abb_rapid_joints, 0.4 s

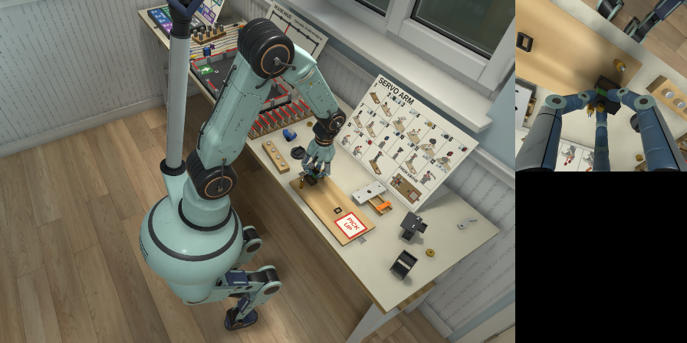R joints -3 7 128 0 35 -96, 337 19 817, -2 1 -100, -15 99 1, 19, tips 0 -17 145, 16 9 146, -15 10 146. Torso joints 145. Base. Camera -179 -645 1734, 27 61 -75, 92 -38 2
MoveAbsJ [-2.8,7.0,127.7,-0.2,34.7,-96.1], vmax, fine, tool0;
g_MoveTo 19.1;
Set_thumb [0.0,-16.8,145.2];
Set_index [15.6,9.2,146.0];
Set_middle [-14.9,9.6,145.9];
Set_torso [145.4];
Set_base [0.0,0.0,0.0];

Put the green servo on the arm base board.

MoveAbsJ [-2.8,7.4,127.9,-0.3,34.1,-95.9], vmax, fine, tool0;
g_MoveTo 4.4;
Set_thumb [0.0,-6.4,140.3];
Set_index [-0.5,1.5,137.7];
Set_middle [1.2,1.6,137.9];
Set_base [0.0,0.1,0.0];
